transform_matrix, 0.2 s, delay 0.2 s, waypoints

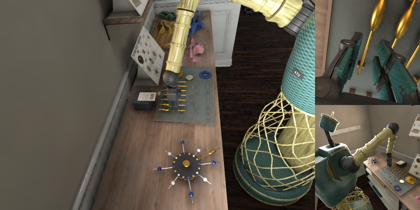R 720 -238 64, 0 0 -100, -36 -93 0, 27. Camera 869 554 966, -4 -68 -73, -97 20 -13
matrix: 0.935 -0.355 0.001 0.720 -0.355 -0.935 0.002 -0.238 0.000 -0.002 -1.000 0.064; gripper: 0.027

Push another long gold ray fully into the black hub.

matrix: 0.940 -0.341 0.000 0.720 -0.341 -0.940 -0.001 -0.238 0.000 0.001 -1.000 0.039
